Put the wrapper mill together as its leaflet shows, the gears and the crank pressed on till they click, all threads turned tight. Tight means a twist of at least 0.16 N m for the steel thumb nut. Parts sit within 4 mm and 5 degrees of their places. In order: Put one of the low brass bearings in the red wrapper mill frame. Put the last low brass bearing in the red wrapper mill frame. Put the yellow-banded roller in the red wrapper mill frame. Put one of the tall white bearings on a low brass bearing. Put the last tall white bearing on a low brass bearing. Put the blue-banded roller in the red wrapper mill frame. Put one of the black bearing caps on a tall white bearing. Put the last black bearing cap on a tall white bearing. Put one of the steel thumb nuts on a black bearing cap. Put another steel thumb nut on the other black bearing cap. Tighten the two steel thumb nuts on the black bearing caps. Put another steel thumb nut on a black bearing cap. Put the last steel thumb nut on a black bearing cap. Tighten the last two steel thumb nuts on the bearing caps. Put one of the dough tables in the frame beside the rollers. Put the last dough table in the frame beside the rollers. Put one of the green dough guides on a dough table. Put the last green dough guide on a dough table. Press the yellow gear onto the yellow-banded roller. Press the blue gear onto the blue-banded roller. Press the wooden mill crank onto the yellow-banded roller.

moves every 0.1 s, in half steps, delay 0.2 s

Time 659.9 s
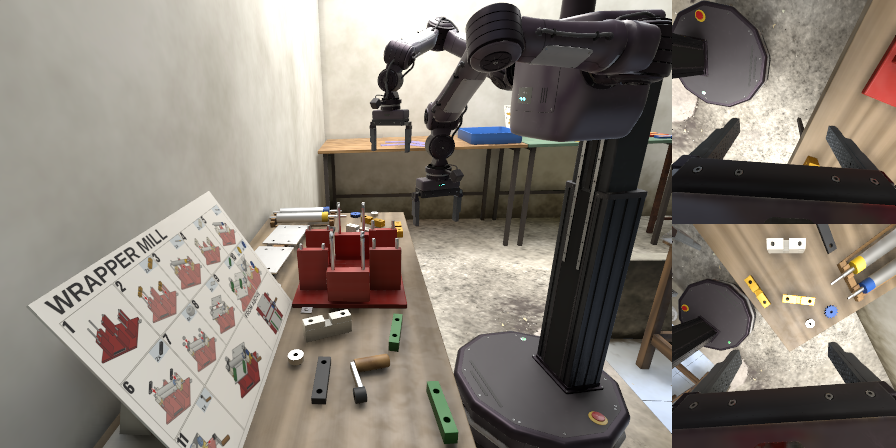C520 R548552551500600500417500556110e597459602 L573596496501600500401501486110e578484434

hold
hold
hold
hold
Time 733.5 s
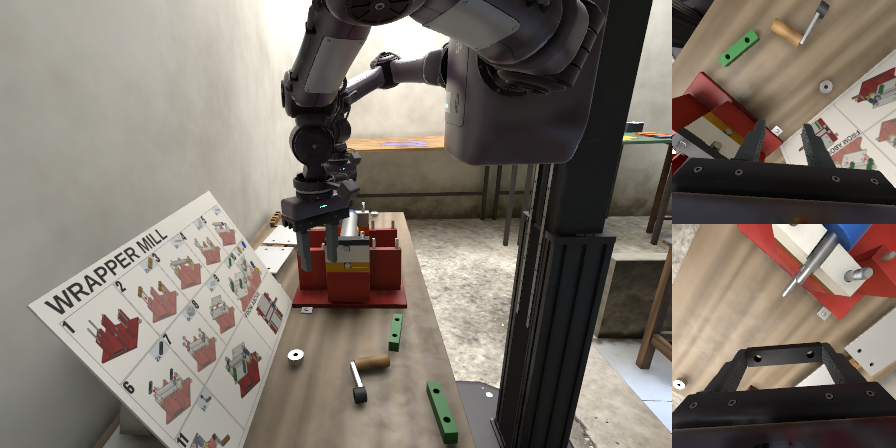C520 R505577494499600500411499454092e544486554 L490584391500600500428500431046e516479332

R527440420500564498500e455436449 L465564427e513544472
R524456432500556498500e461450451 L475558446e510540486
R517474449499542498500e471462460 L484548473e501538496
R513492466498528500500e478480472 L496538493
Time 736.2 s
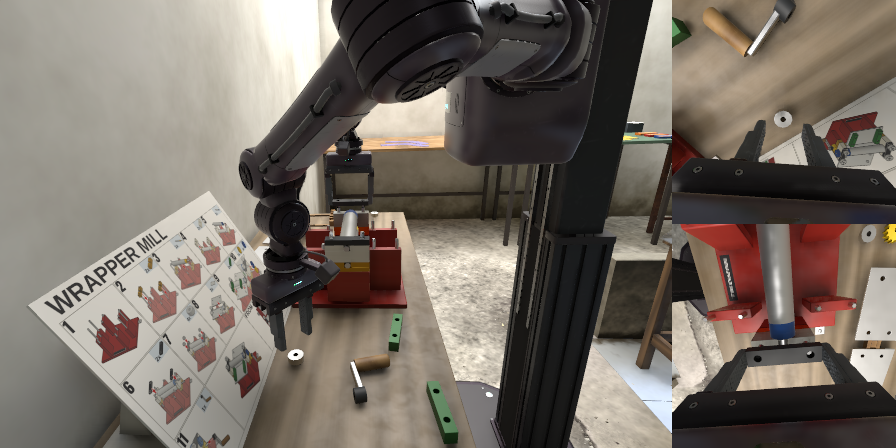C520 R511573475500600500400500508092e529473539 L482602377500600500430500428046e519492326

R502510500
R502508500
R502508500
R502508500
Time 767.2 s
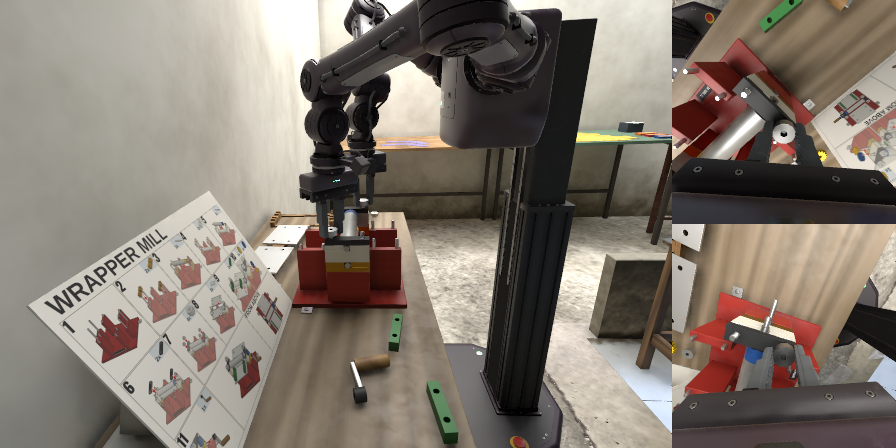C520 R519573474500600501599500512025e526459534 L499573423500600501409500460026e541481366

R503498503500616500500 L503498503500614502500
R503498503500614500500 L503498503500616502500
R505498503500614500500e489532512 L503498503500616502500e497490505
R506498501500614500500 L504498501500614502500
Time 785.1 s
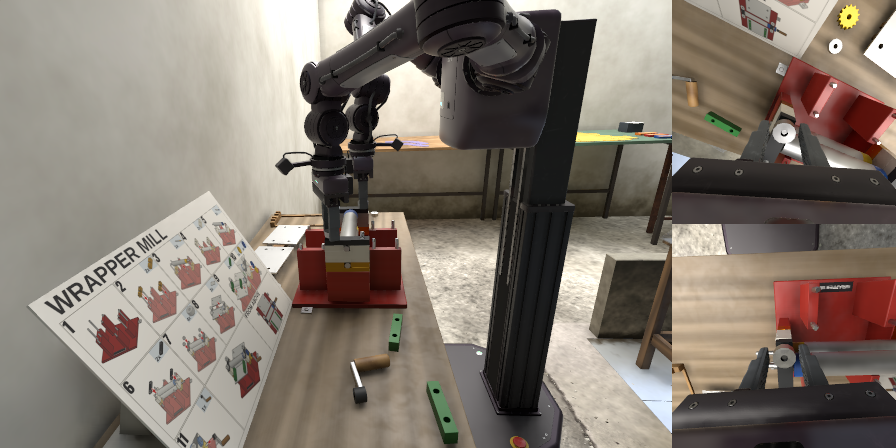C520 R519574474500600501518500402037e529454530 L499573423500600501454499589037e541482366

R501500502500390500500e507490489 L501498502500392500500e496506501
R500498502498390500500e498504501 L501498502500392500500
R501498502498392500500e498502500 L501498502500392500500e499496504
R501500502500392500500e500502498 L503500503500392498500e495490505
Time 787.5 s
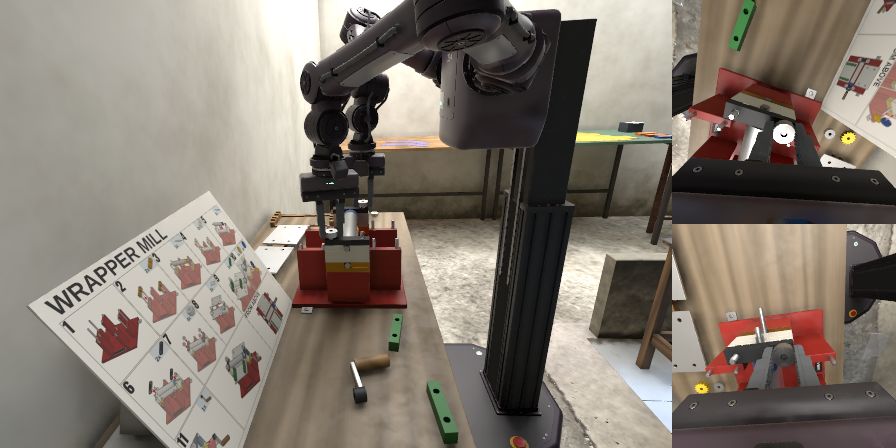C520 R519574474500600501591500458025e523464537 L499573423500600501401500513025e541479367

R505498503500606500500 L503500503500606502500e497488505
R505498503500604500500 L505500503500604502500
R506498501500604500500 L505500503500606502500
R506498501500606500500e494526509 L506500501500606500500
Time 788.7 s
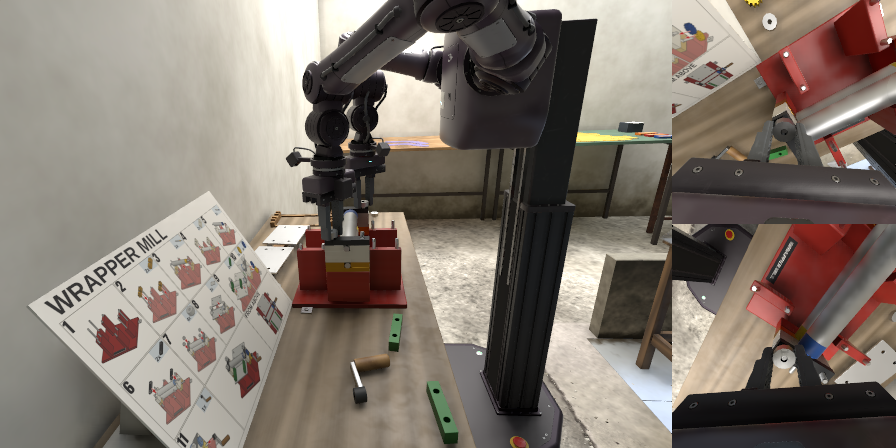C520 R519574474500600500408500462027e519477543 L499574422499600500577501563028e540474369

R504500501500604500500e501494496 L504498501500604500500
R504498501500586500500e500496500 L503498503500584500500
R504498501500560500500 L503498503500560500500
R504498501500532500500 L503498503500534500500
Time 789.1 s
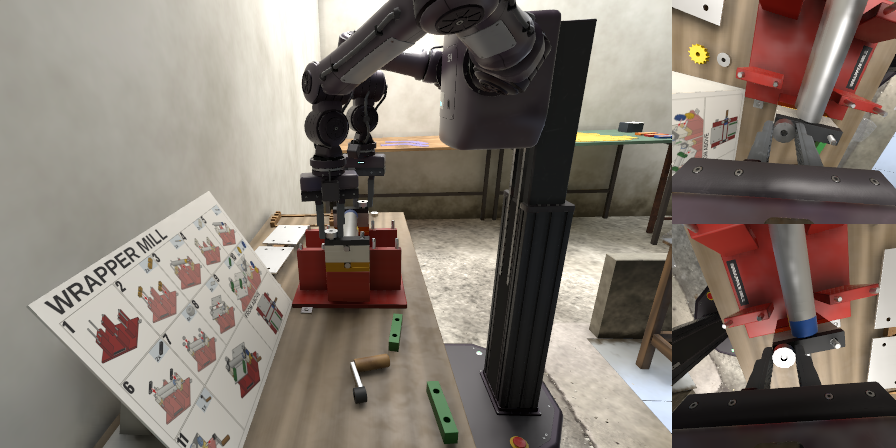C520 R519574474500600500406500534026e520475542 L499574423500600500600500495027e540474369

R504498501498514500500
hold
hold
hold
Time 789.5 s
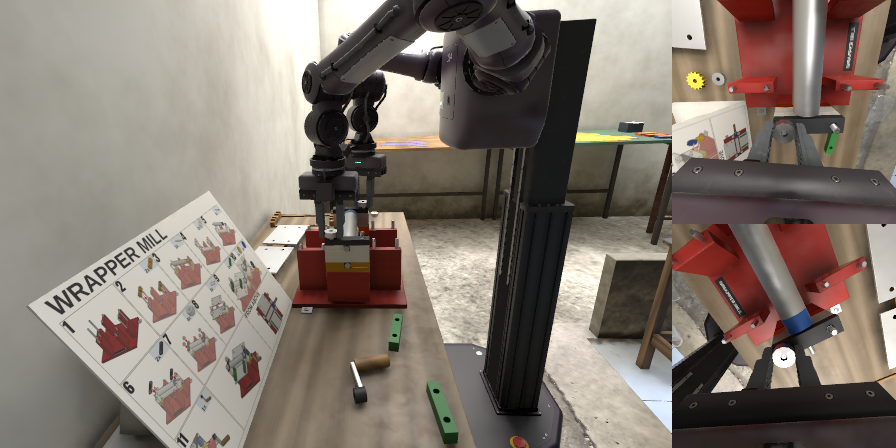C520 R519574474500600500412500547026e519476542 L499574423500600500598500481027e540474369

hold
L504498501
L506498501
hold
hold
L504498501500500500500
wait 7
R504498501500502500514 L504498501500500500513
hold
hold
hold
hold
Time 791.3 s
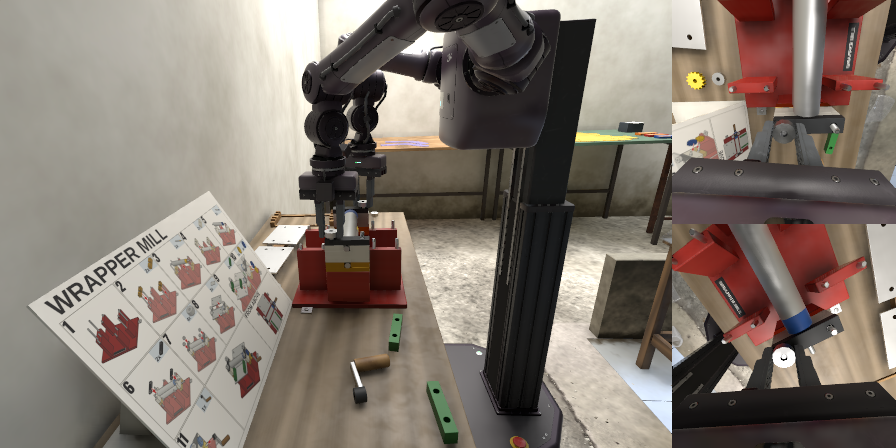C520 R519574474500600500412500547027e519476542 L499574423500600500598500481040e540474369

R501500502
R500496502 L500494502
R501478504 L501478502
R502462507500498500506e509468506 L503462503500498502500
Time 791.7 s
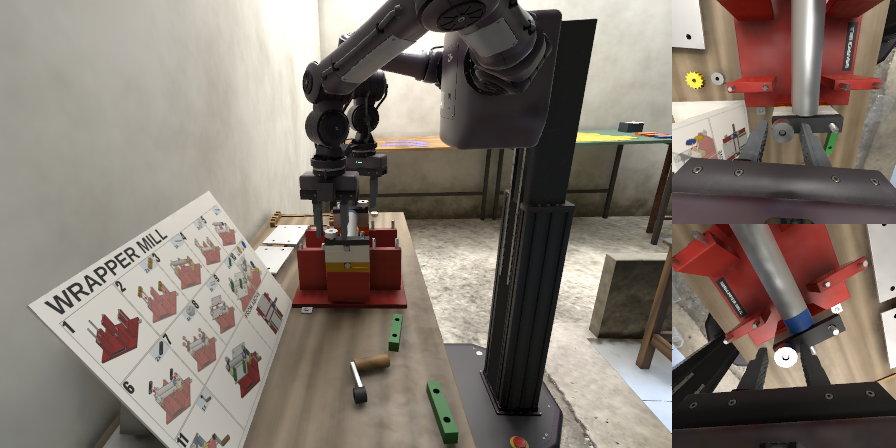C520 R519574474500600500412500547040e519476542 L499574423500600500598500481040e540474369

R507464514500492500500e509466513 L506462501500484502500
R508476525500486500500e509476523 L506472501500464500500
R508492535500482500500 L504486501499442498500
R507506545500476500500 L502496500499424498500
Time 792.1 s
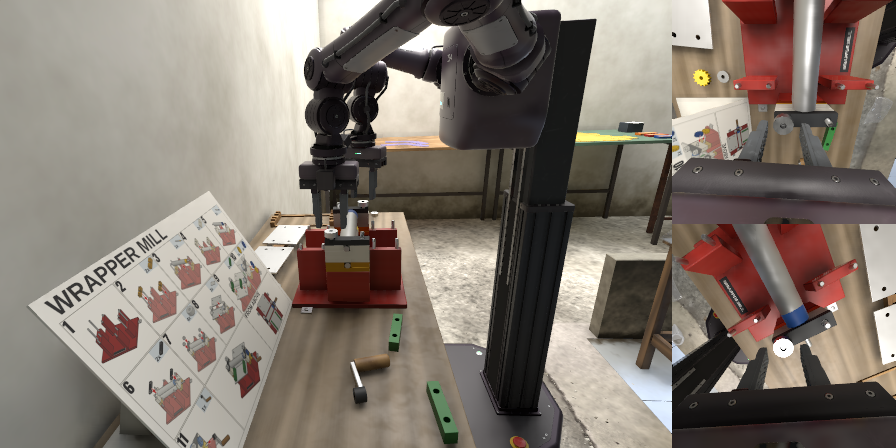C520 R520567476500600500409500542040e521470546 L500566423499600500600501495040e543472368

R511516563500464500500 L502498500500414500500
R515526580500452500500 L504496499500408502500e500504498
R518532598500442500500 L509496498500404500500
R522536607500436500500 L506496500500404500500
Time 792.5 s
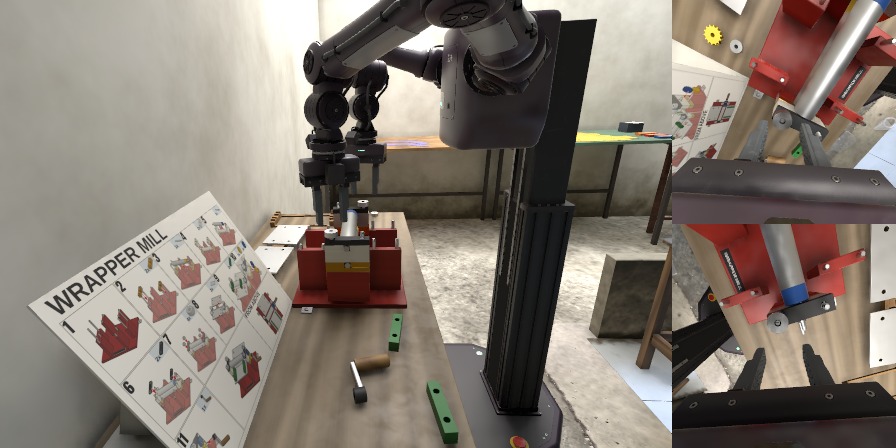C520 R522570490500600500401500516046e524470557 L500566422500600500583500555040e543474367

R523538611500434500500e538502586 L504498501500406500500
R521538611500434500500 L504498499500406500500e500502500
R519536610500434500500e554530596 L506496500500406500500
R522536609500434500500e568566613 L506496500500406500500
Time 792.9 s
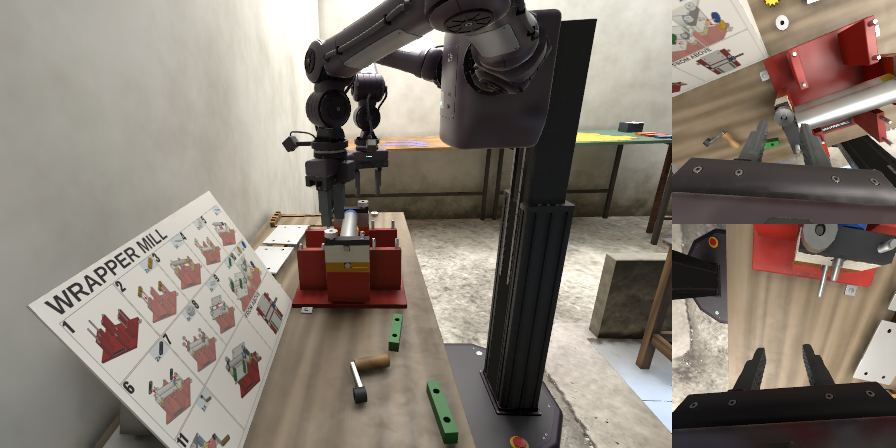C520 R526579514500600499406500467046e532470577 L501566422500600500525500597040e544476366

R523540611501434502500e585576611 L504498499498404500500
R521540613501432502500e603566599 L504496501498404500500
R521538613502432500500e615560583 L504496499500406500500
R522536609502434500500e617546565 L505498497500406500500
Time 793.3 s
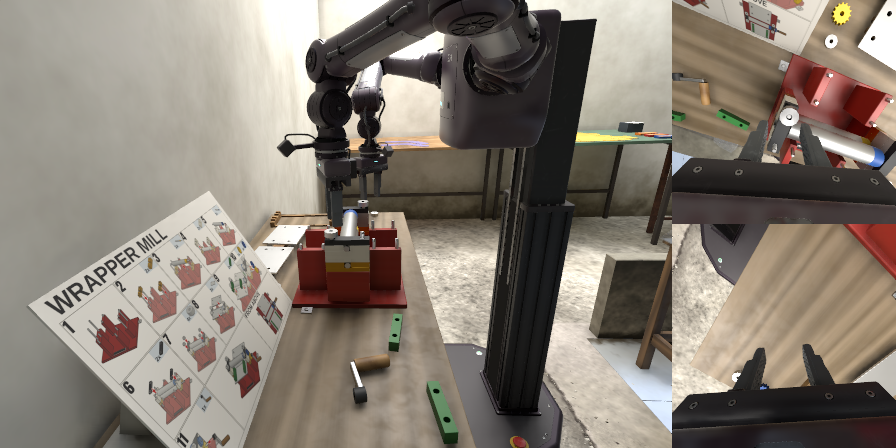C520 R530586535500600499429499430046e551485601 L501565422500600500462500593040e544476365

R519534602500438500500e612534547 L505498497500404500500
R515532593502442500500e594524528 L505498497500404500500e500500500
R514528574502454500500e570518516 L505498497500406500500e502490500
R509522552502468500500e545512510 L502498499500408500500
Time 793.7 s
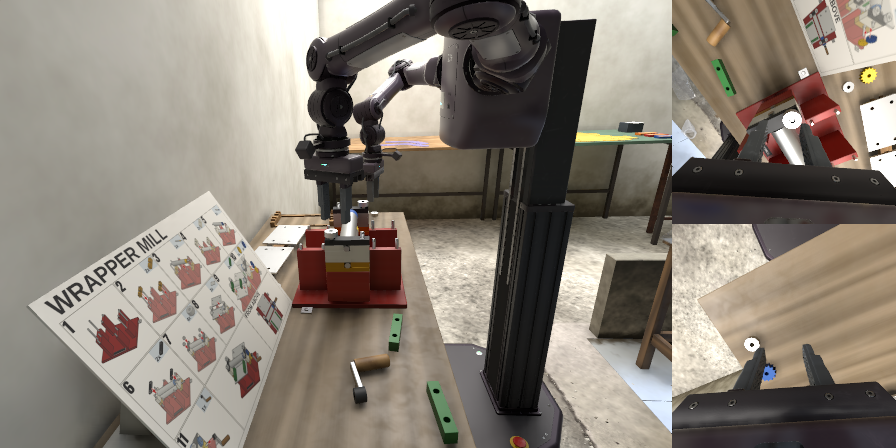C520 R534595559500600499470500405046e576493612 L502565421500600500410500543040e545478364

R505524528500482500500 L502498499500416500500
R502526509500492500500 L505498497500426500500
R502516500 L503498497500446500500
L503500497500466500500
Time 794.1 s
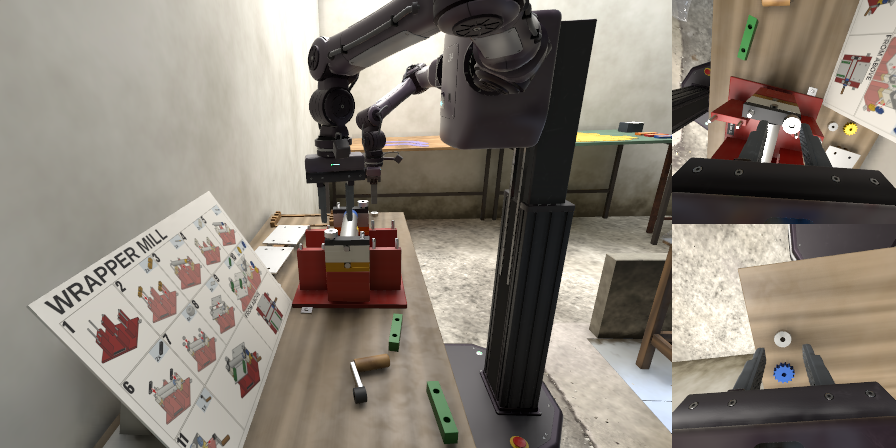C520 R536601569500600500490500400046e582495613 L502564421500600500402500478040e546478364

L504498499500484500500
hold
L502498500
hold
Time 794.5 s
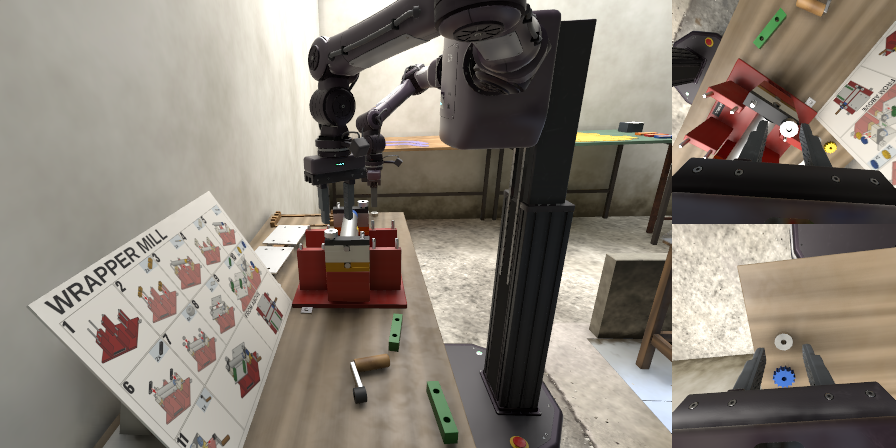C520 R536602568500600500491500400046e582495613 L503564421500600500410500457040e546478364

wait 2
R500498498 L500500498
L501500496
R500500498
hold
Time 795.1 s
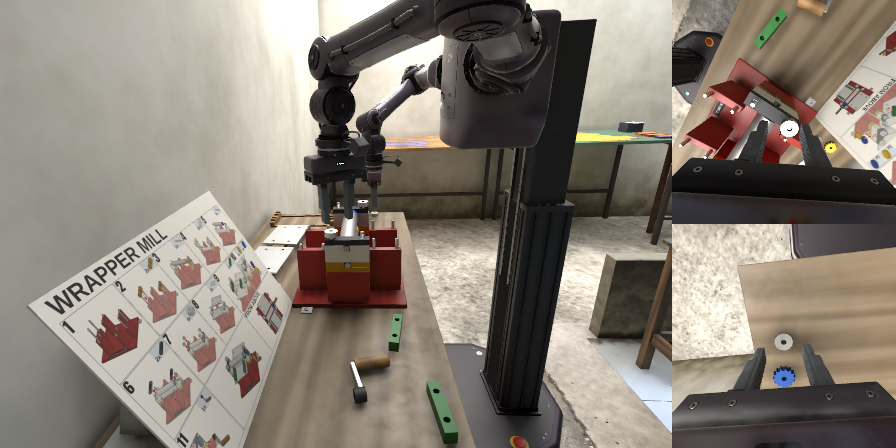C520 R535602568500600500491500400046e581495613 L502564421500600500410500457040e546478364

hold
R502500500
R504512501
R506528501500498502500
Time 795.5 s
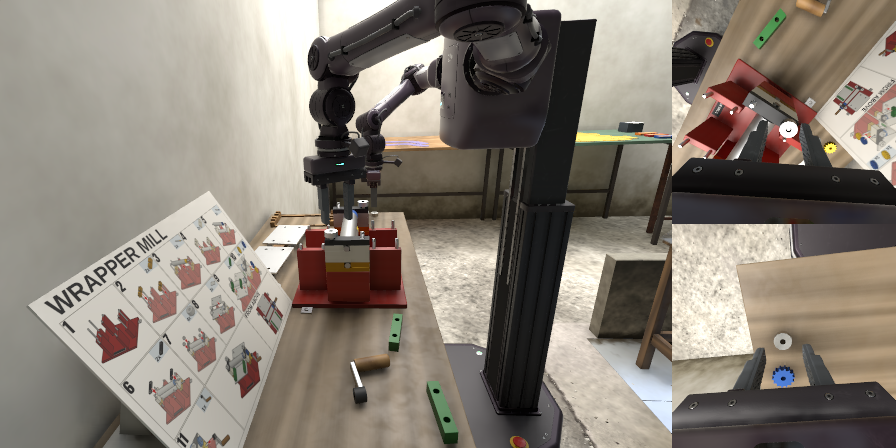C520 R535602568500600500491500400046e581495613 L502564420500600500410500457040e546478364

R503538503
R502538500
R500532500
R502522499
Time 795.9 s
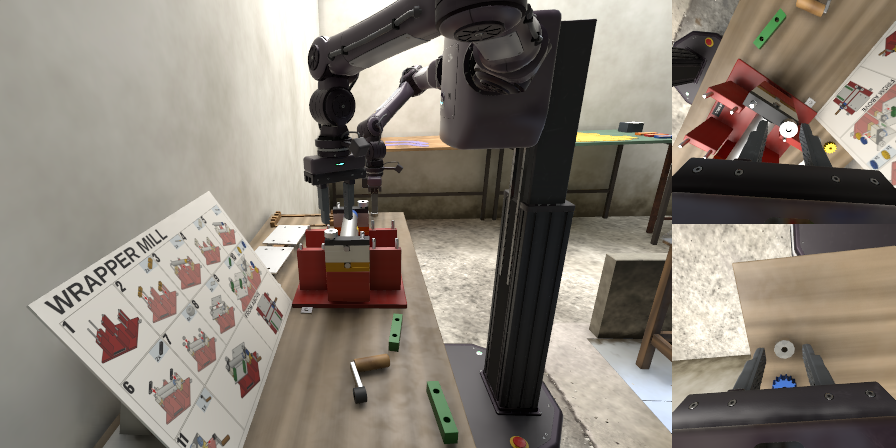C520 R536610569500600500492500400046e579497612 L502564420500600500410500457040e546478364

R502510499
hold
hold
R502498500500500500467
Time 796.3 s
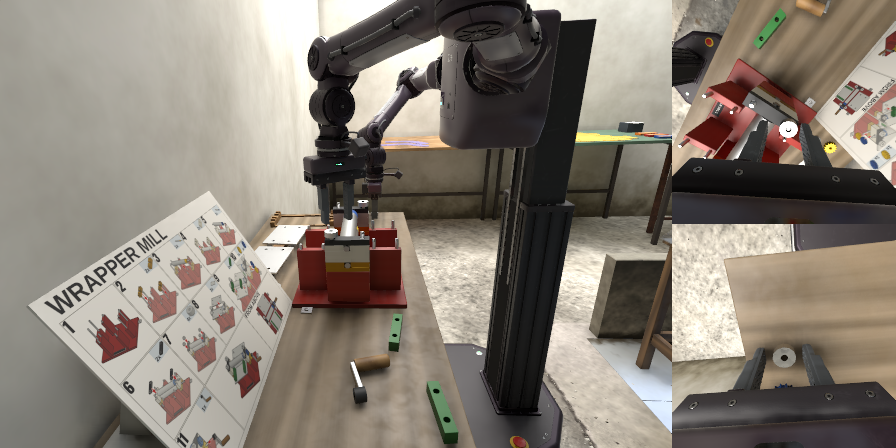C520 R536613569500600500492500400046e577498612 L502564420500600500410500457040e546478364

hold
hold
hold
hold
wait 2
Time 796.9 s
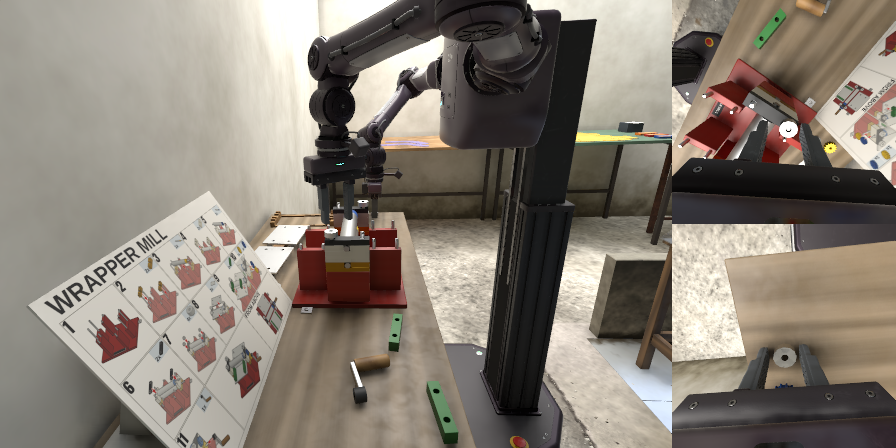C520 R536613569500600500492500400026e577498612 L502564420500600500410500457040e546478364

hold
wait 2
R500478498 L485502509500500500506e479488517
R501458496500498500500 L464506520498500500500
R499458489500490500500 L441512530496500499500
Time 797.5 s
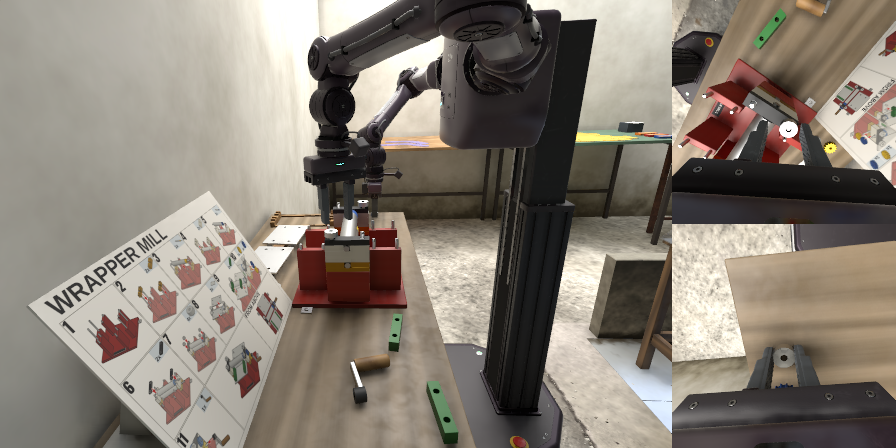C520 R536611569500600500492500400025e578497612 L501565421500600500410500457040e544477365

R494468482500482500500 L424522538495500497500
R489474470500476500500 L414536544495500497500
R488476460500468500500 L414546544494500499500e423508592
R483472444500452500500 L424548538494500499500
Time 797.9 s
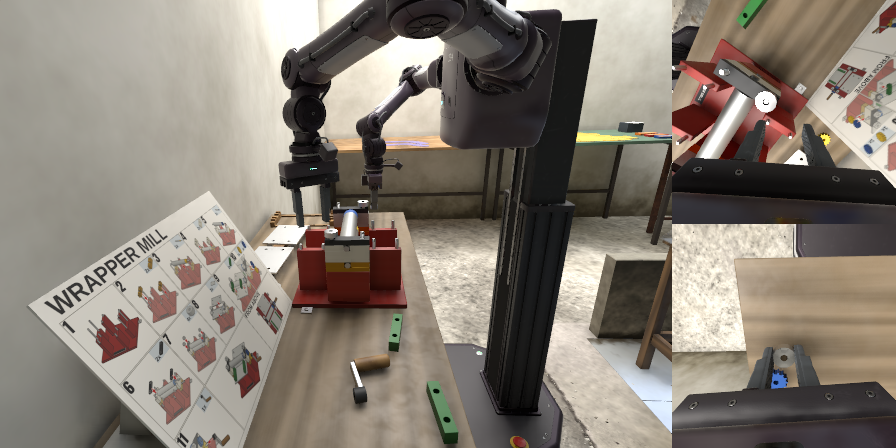C520 R534603565499600500504500400025e578496612 L485570429503600496410501457046e528476379

R477464428500438500500 L438546532496500501500
R473458413502428500500 L455536522498500501500
R468454399502418500500 L469530515
R467454395500414500500 L475540510498500500500
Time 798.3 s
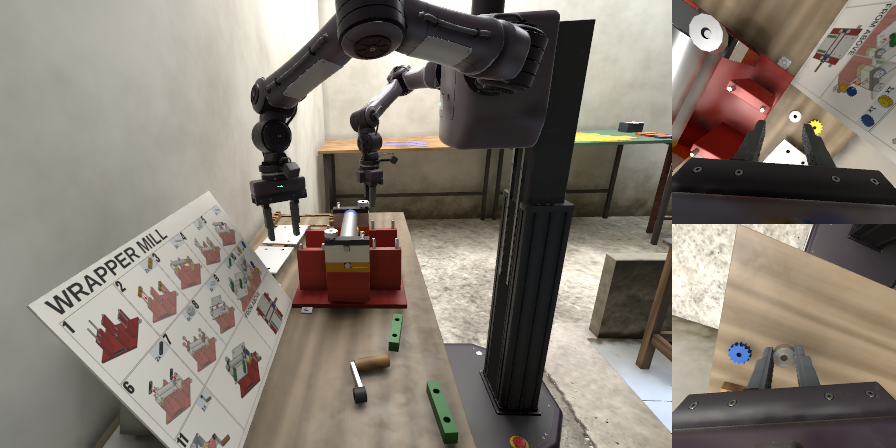C520 R529596550499600500548500412025e562495607 L470580437504600493410501457046e517480396

R467454396500414500500 L475556510
R466454398500412500500 L479568511
R466452398500412500500e414454408 L484572506498500501500
R467452396500414500500e425440400 L493558502
